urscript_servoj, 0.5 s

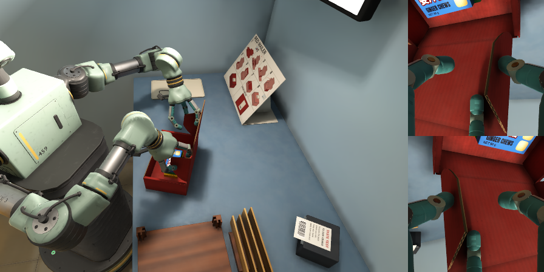R joints 95 9 -77 95 -127 93 151, 514 123 187, 27 41 -87, -4 91 41, 56, tips 0 -36 147, 31 18 146, -32 15 147. L joints 74 64 -47 121 -129 110 133, 479 290 188, 42 -26 -87, -33 85 -41, 56, tips 0 36 147, 31 -18 146, -32 -17 147. Torso joints 286. Base. Camera 750 -346 870, -20 64 -74, 93 36 5
servoj([1.6612, 0.1550, -1.3503, 1.6615, -2.2098, 1.6163, 2.6409]) # right
rq_move(155) # right
set_thumb([0.000, -0.036, 0.147]) # right
set_index([0.031, 0.018, 0.146]) # right
set_middle([-0.032, 0.015, 0.147]) # right
servoj([1.2982, 1.1213, -0.8258, 2.1171, -2.2448, 1.9279, 2.3232]) # left
rq_move(155) # left
set_thumb([0.000, 0.036, 0.147]) # left
set_index([0.031, -0.018, 0.146]) # left
set_middle([-0.032, -0.017, 0.147]) # left
set_torso([0.286])
set_base([0.000, 0.000, 0.0000])

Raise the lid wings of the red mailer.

servoj([1.6726, 0.2062, -1.3720, 1.6751, -2.1683, 1.5794, 2.4386]) # right
rq_move(153) # right
set_thumb([0.000, -0.034, 0.146]) # right
set_index([0.031, 0.018, 0.147]) # right
set_middle([-0.033, 0.020, 0.147]) # right
servoj([1.2893, 1.1814, -0.8318, 2.0912, -2.1886, 1.8764, 2.0999]) # left
rq_move(157) # left
set_thumb([0.000, 0.034, 0.146]) # left
set_middle([-0.031, -0.018, 0.147]) # left
set_base([0.000, 0.000, -0.0001])
